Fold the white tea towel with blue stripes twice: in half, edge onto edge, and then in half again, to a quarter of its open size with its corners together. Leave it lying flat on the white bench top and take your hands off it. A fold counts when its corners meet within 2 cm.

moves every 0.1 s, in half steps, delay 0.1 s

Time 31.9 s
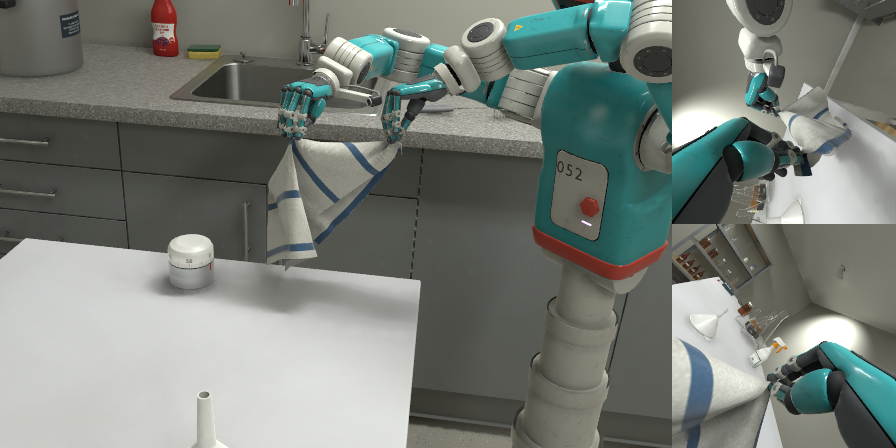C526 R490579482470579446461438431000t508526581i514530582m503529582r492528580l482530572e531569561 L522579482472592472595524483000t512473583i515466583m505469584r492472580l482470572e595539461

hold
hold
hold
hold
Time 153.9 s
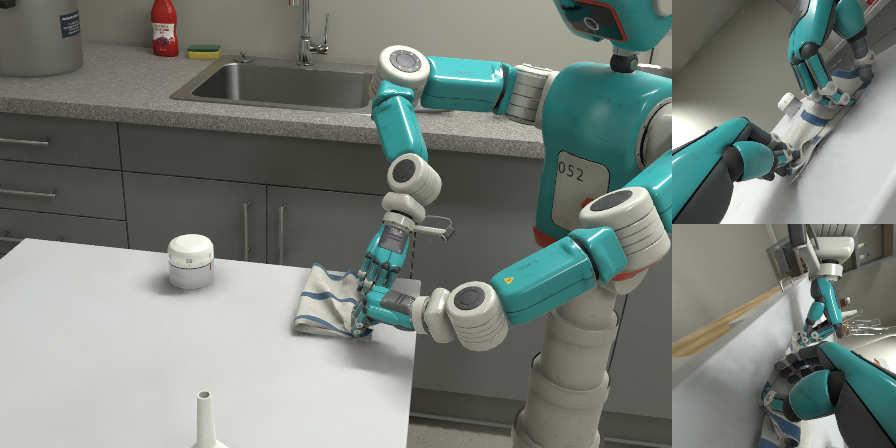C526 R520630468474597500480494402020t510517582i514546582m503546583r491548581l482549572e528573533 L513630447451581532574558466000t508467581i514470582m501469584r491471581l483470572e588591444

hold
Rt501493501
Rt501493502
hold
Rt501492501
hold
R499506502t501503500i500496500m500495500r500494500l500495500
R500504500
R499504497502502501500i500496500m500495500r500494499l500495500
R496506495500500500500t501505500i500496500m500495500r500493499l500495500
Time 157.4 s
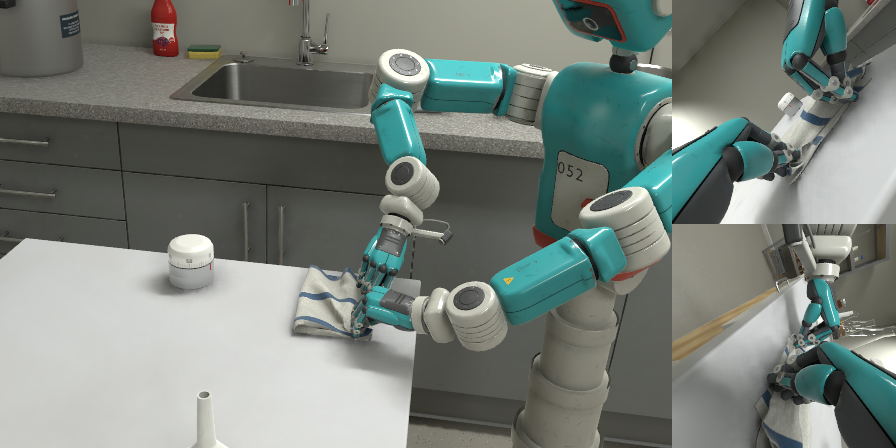C526 R519630465473596497480491402000t509535581i514531582m502530583r492528580l482530572e528574532 L513630447451582531574558466000t508467581i514470582m502470583r491472581l483470572e589591444

R503482499
R503482499
R503486499
R503490499
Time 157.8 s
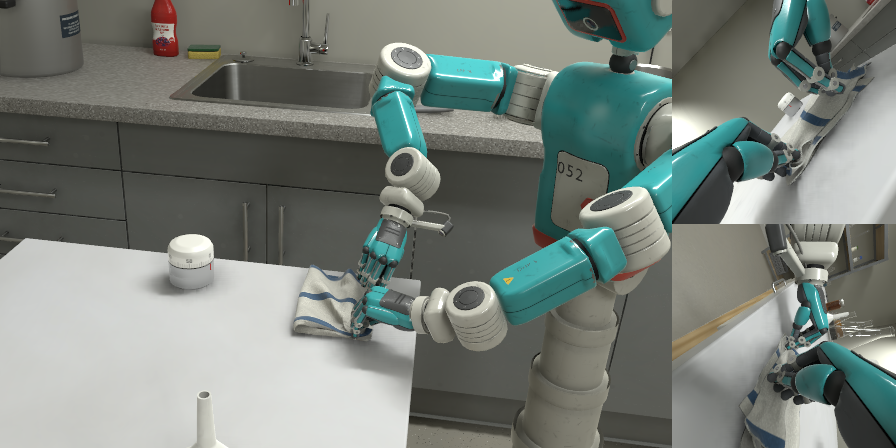C526 R519626465473596497480491402000t509535581i514531582m502530583r492528580l482530572e528571532 L513630447451581531574558466000t508467581i514470582m502470583r491472581l483470572e589591444

Rt501495501i500501500m501502499r500504500l500503500
R503496502
R503498502t501495501i499500500
Rt501501499i500497499m501499499l499502500
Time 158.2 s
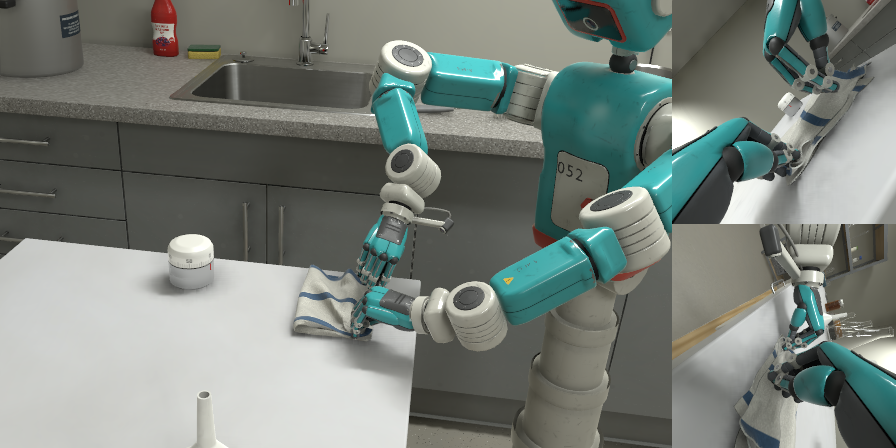C526 R519625465473596497481491402000t509534581i515532582m502532583r492532580l482532572e528570532 L513630447451582531574558466000t508467581i514470582m502470583r491472581l483470572e589591444

hold
Rt500501499
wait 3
Ri500499500
Rt499500499
hold
Rt498498500i500499500
Rt498500500
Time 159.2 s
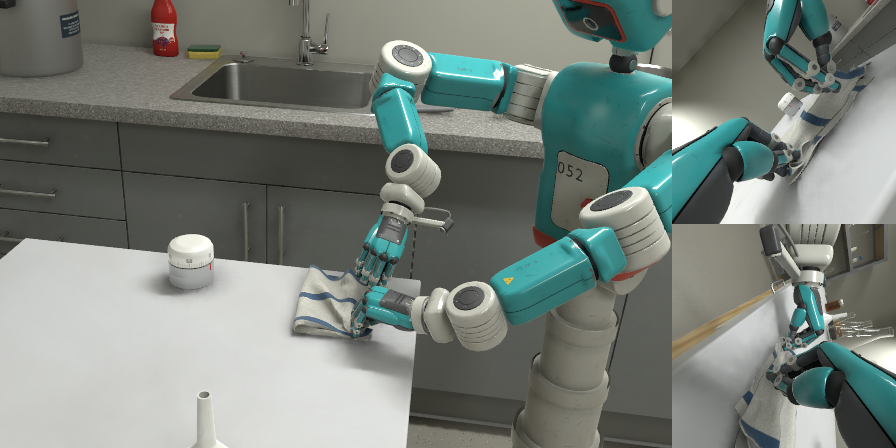C526 R519625465473596497480491402000t510534580i516532583m503532582r492532580l482534572e528570532 L513630447451582531574558466000t508467581i514470582m502470583r491472581l483470572e589591444

Rt498501499
hold
hold
hold
hold
hold
hold
hold
hold
hold
Rt497500500i501500500
Rt497500499
hold
hold
hold
hold
hold
Ri499500500
hold
hold
hold
hold
hold
hold
hold
hold
hold
hold
Ri501500500
hold
hold
hold
hold
hold
Ri499500500
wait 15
Rt496500500
hold
Rt496500499
hold
hold
hold
hold
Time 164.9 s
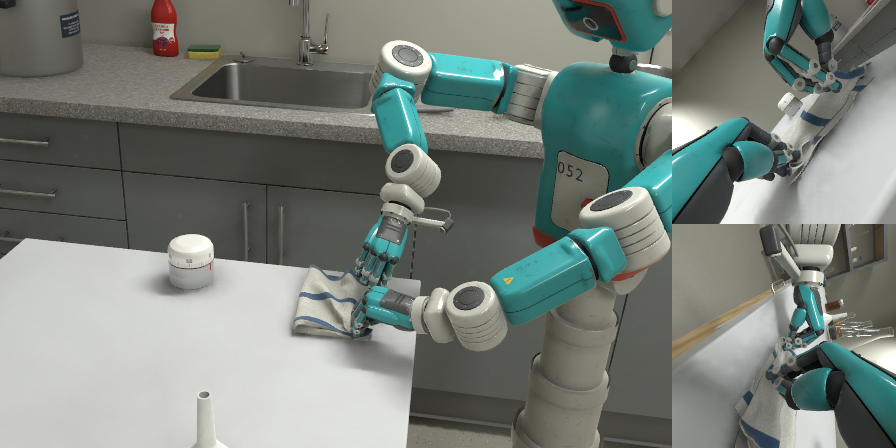C526 R519625465473596497480491402000t510533578i517532583m503531582r492532580l482534572e528570532 L513630447451582531574558466000t508466581i514470582m502470583r491472581l483470572e589591444

Ri501500500
hold
hold
hold
Ri499500500
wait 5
R501490510489496498500 L507490504
R497482517480494495500 L508482502
R494480526474494494500 L510478503
R493484531470492492500 L510480506
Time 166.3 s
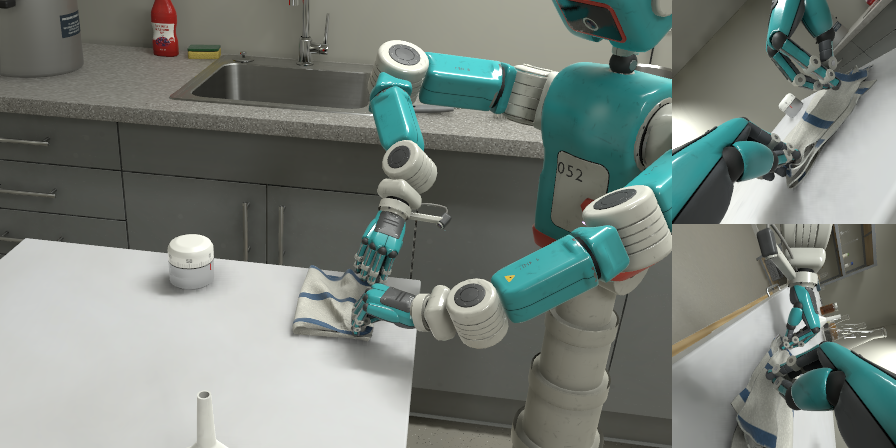C526 R518623466475596489482485403000t510533578i517532583m503531582r492532580l482534572e528571537 L513628447451582531574557466000t508467581i514470582m502470583r491472581l483470572e589589443

R490488533467492492500 L513484510
R487494534467492492500 L516490516
R488498537469492493500 L524494526
R488500537469492493500 L530494536
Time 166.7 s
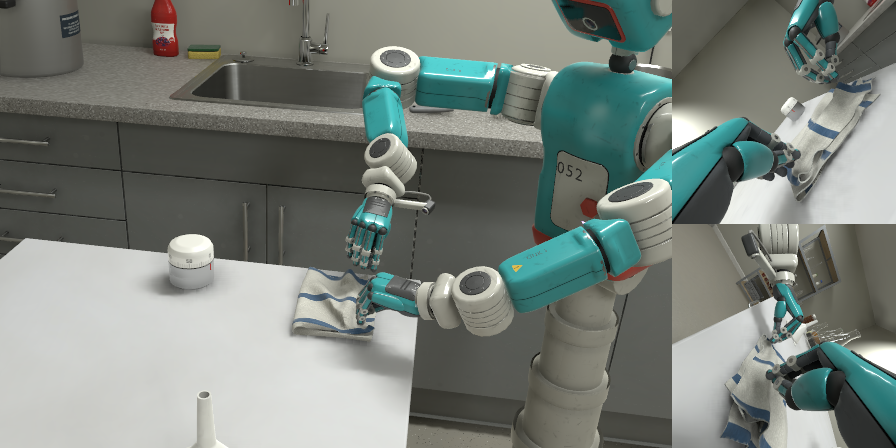C526 R515621473482591463487461409000t510533578i517532583m503531582r492532580l482534572e528579554 L516625449451582531575557466000t508466581i514470582m502470583r491472581l483470572e594586438

R494504534472492493500 L533496550502500501500t502504501i500499501m501498500r500496500l499496500
R499506530475494495500 L533500562t501504500i501498500m501498499
R503510523481496496500 L526502569503500499500m501499499
R504514516488496497500 L516506572504500500500t500500499i501500500m501501499
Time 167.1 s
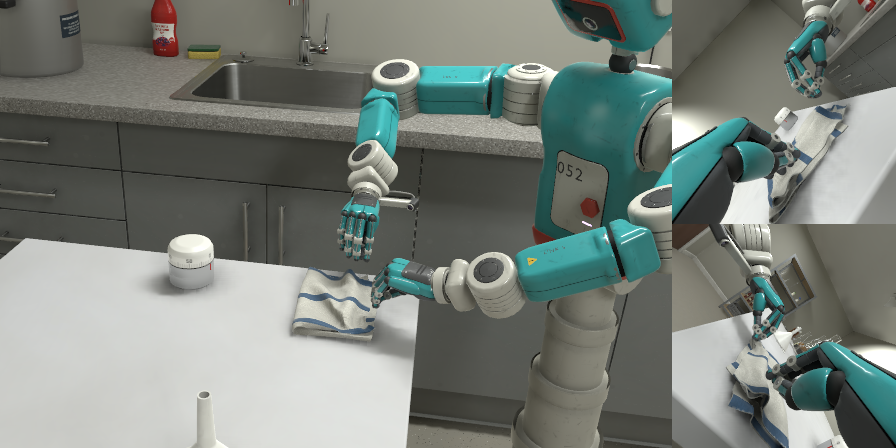C526 R514621479489583445489444418000t510533578i517532583m503531582r492532580l482534572e532587563 L521625460451581532574558467000t509468581i514469582m502468583r491469581l482467572e600587434

R505514508494498499500 L504516560i501500500
R503512502 L494522541
R503508499 L494520522t500499499
L498516508m500501499
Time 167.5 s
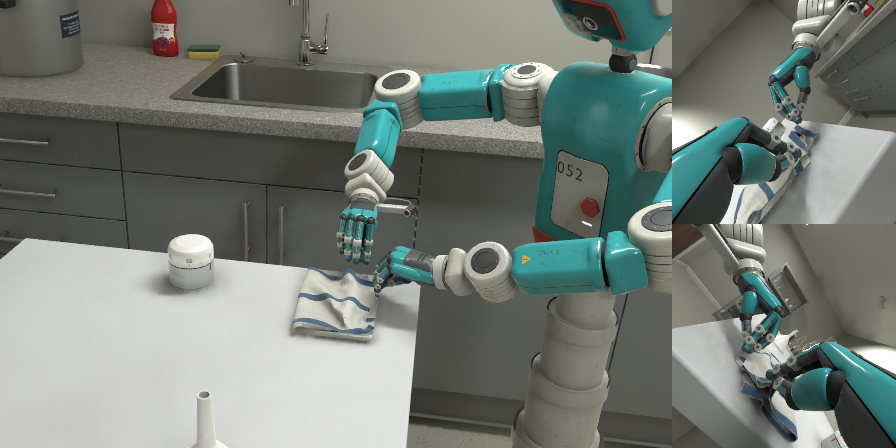C526 R514624481490581442490441420000t510533578i517532583m503531582r492532580l482534572e533590563 L521628471451581533574559468000t509468581i515470582m503468583r491468581l482466572e598594437

Lt500496499i500503499m500505499r500503500l500502500
Lt501490497i499505497m500506498r500504500l501504500
Lt501486495i498507497m501507498l501503500
L502500501t501487495m501506497
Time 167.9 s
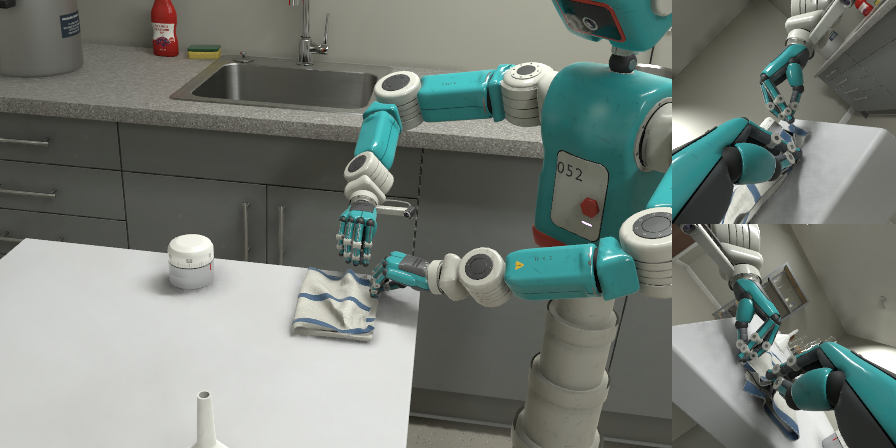C526 R514624481490581442490441420000t510533578i517532583m503531582r492532580l482534572e533590563 L521630472451580533574559468000t509467581i516472581m502469583r491470581l482469572e598595437

Li498507497r501502499
Lt503487495i500510496
hold
L504500500m501506497
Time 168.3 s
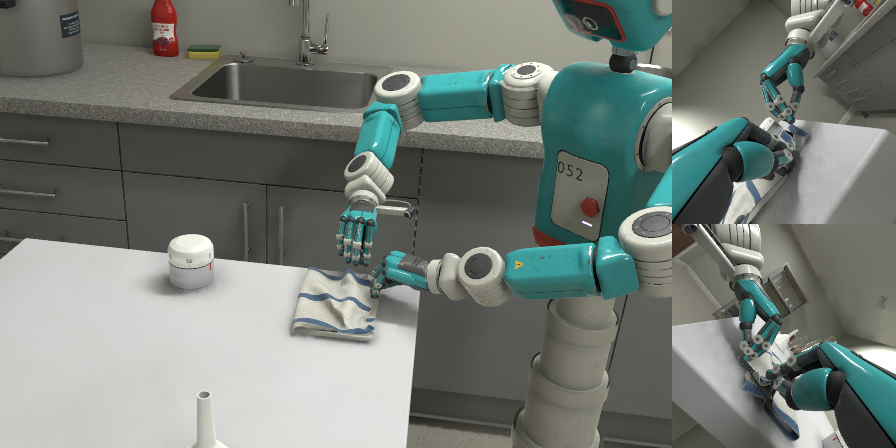C526 R514625481490581442490441420000t510533578i517532583m503531582r492532580l482534572e533590563 L520630472451580533574559468000t509466581i513468582m503470583r491471581l482470572e598595437

Lt503487494i498510495
hold
hold
R505498499
R506498490
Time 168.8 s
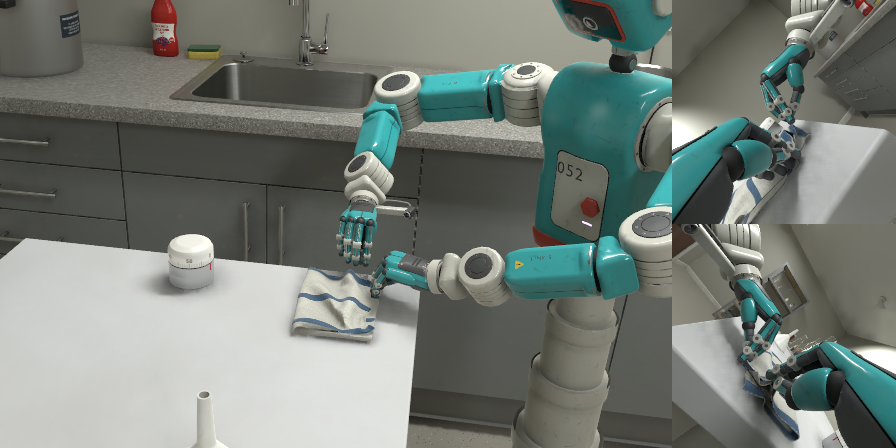C526 R514625481490581442490441420000t510533578i517532583m503531582r492532580l482534572e533590563 L521630472451580533574559468000t508463580i514470582m502470583r491471581l482470572e598595437

R505500480498500499500 L504502500
R504508481
R503516490
R504520500t497501500i499498499m500498500r500499500l500499500
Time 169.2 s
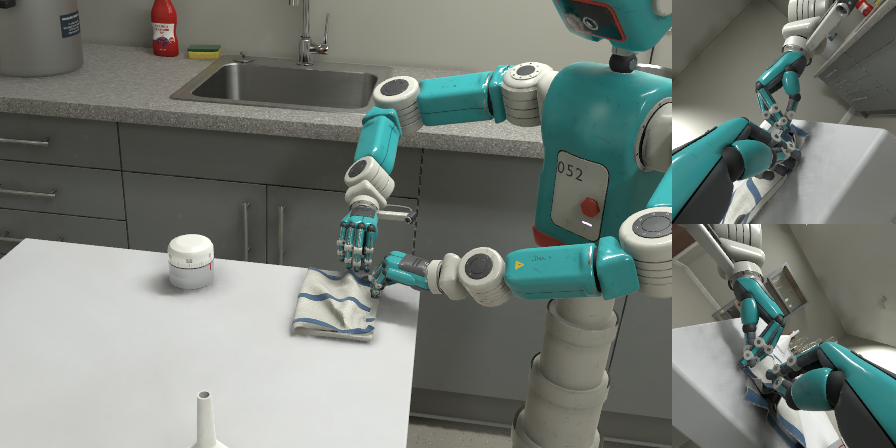C526 R514626477491580441489441420000t510533578i517532583m503531582r492532580l482534572e532591561 L521630472451580533574559468000t508463580i514470582m502470583r491471581l482470572e598595437

R504518505t498508498i498494498m500494499r500496500l501496500
R504514505t500514495i497491496m500493498
R504512505t501515494m501493497
R505508503i499491496
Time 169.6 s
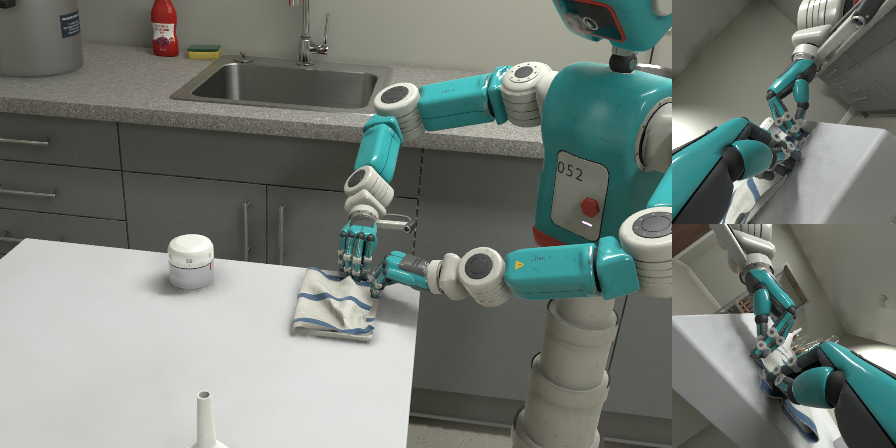C526 R514630478490580441489441420000t509535580i513531582m503530584r492529580l482530573e533594561 L521630472451580533574559468000t508463580i514470582m502470583r491471581l482470572e598595437

R503504502i501489495
R503504502t504514493i502489495
hold
hold
Rt504512495i500489495
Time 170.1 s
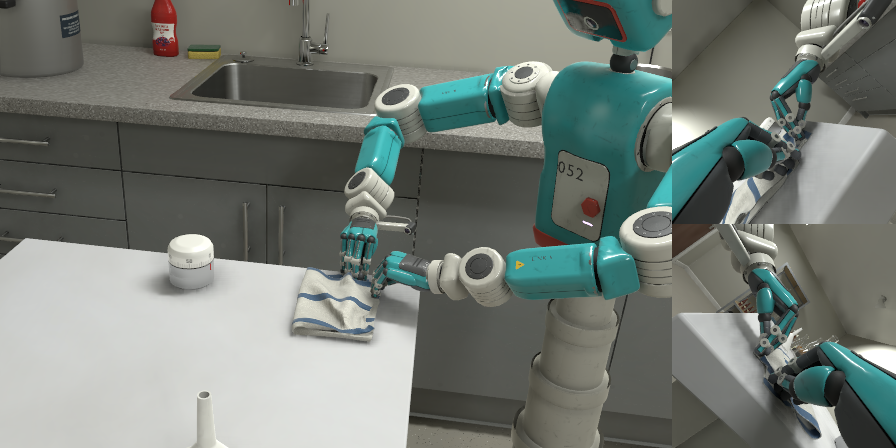C526 R514630479490580441489440420000t507537579i512531582m501531584r492528580l483530572e533595561 L521630472451580533574559468000t508463580i514470582m502470583r491470581l482470572e598595437

hold
hold
Rt504512494
Rm502492496
Rt504513493
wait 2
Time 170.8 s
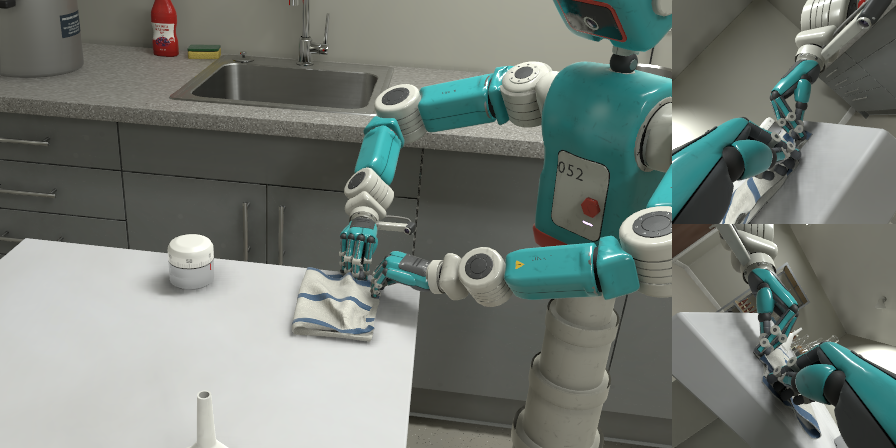C526 R514630479490580441489440420000t509538580i514530582m503531584r492528580l483530572e533595561 L521630472451580533574559468000t508463580i514470582m502470583r491471581l482470572e598595437

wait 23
R504502498
R503502495
R503502495
R503502495
R502502492
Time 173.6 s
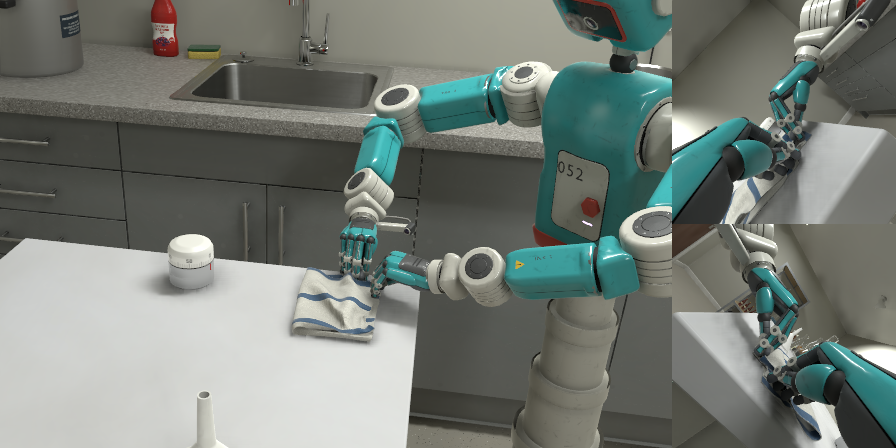C526 R514630478490580441489440420000t509538580i514530582m503530584r492528580l483530572e533595560 L521630472451580533574559468000t508463580i514470582m502470583r491471581l482470572e598595437

R502502492
R502502492
hold
R503502495
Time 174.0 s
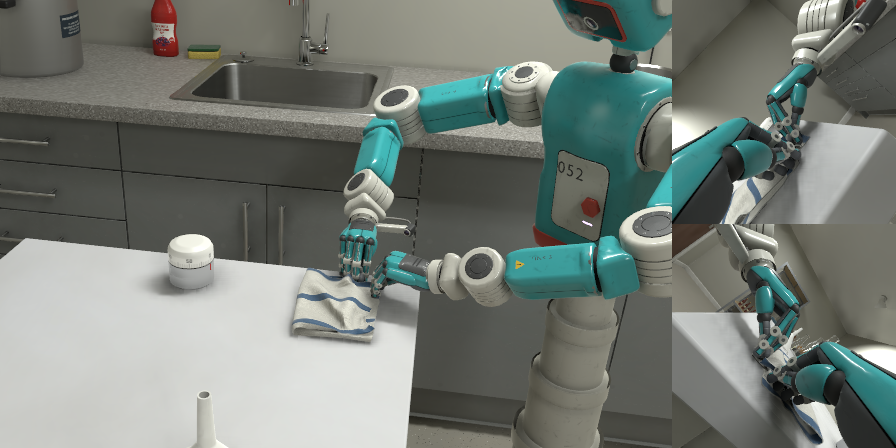C526 R514630477490580441489440420000t509538580i514530582m503530584r492528580l483530572e533595559 L521630472451580533574559468000t508463580i514470582m502470583r491471581l482470572e598595437

R503502495
hold
hold
hold
